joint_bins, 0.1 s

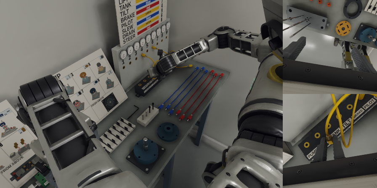R joints 76 37 -95 94 36 -82 -80, 567 -228 99, 55 -35 -76, -55 -83 -1, 15. L joints -16 118 21 100 117 -89 19, 386 406 317, 0 0 -100, 0 -100 0, 110. Torso joints 435. Base. Camera 117 502 735, 45 -60 -67, -82 -57 -4

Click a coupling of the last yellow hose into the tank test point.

128 126 124 120 119 134 129 0 128 128 128 128 128 128 128 255 128 128 128 128
